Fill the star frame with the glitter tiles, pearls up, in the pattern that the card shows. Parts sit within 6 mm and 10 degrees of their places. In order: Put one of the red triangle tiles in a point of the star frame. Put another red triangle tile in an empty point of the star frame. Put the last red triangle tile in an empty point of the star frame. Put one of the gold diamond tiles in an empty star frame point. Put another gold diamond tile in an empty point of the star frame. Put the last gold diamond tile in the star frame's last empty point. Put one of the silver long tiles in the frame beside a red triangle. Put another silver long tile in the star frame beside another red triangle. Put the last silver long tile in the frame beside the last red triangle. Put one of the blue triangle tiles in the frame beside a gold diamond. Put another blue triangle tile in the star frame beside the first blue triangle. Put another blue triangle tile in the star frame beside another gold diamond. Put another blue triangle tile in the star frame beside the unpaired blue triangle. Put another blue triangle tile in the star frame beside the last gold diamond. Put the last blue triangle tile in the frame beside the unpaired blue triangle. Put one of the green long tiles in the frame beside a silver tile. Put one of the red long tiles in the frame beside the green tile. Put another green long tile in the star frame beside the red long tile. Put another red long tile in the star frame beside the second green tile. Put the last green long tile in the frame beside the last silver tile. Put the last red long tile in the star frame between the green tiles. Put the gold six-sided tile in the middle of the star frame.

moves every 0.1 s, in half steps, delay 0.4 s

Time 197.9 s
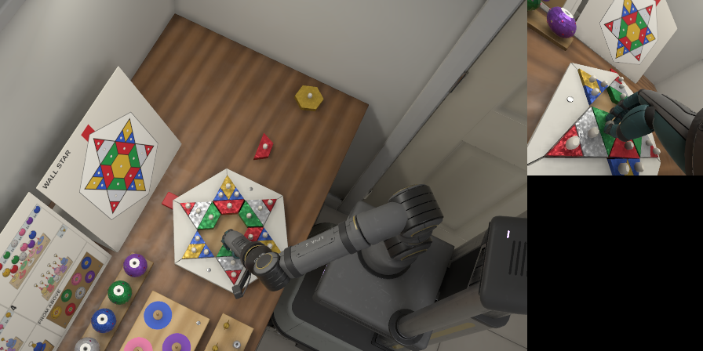C568 R517856339500600507442494581004t512532604i519548605m505549605e601776340

R500498502t500498500i500502500m500502500
R500494502t500493500i500506500m500506500
R500486502t501491500i500508500m500508500
R500478500i500506500m500505500
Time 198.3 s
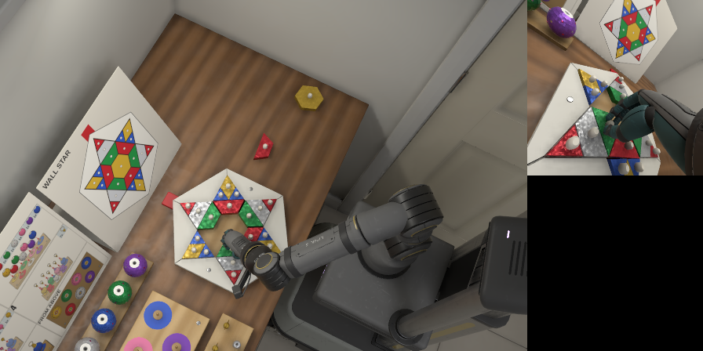C568 R517856339500600507442494581008t512530605i519550605m505551605e601776340

R502470502m501502500
R503466510500504500500i501501500
R507466523500508500500
R512472548498516500500
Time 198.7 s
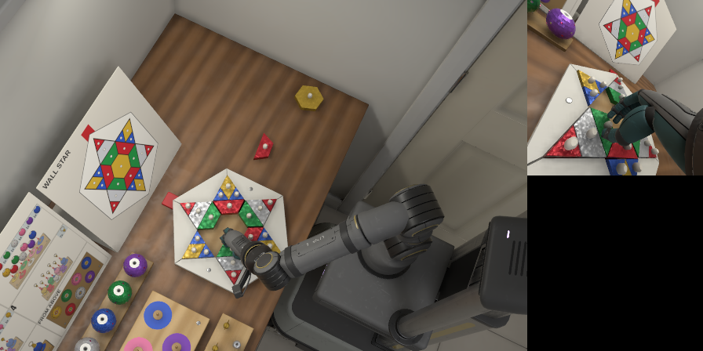C568 R517855339500600507442494581021t512523605i519556605m505557605e601776340

R519478573498524500500
R528486600496532500500
R534492619496538500500
R538496632498542500500
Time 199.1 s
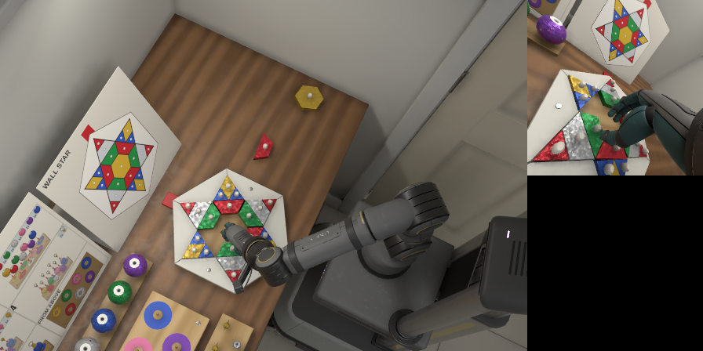C568 R518849341500600507444494583025t513521605i520558605m506558605e604776341

R538496634498544502500
R538502634498546502500
R538508634498546502500
R538516634498544500500
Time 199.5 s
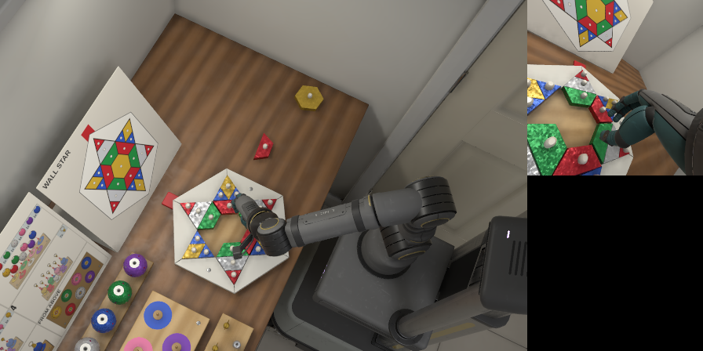C568 R523847359501600504463497593025t513521605i520558605m506558605e608775344

R536520629498542502500
R534524617498538502500
R528526598498532502500
R520524569500524500500
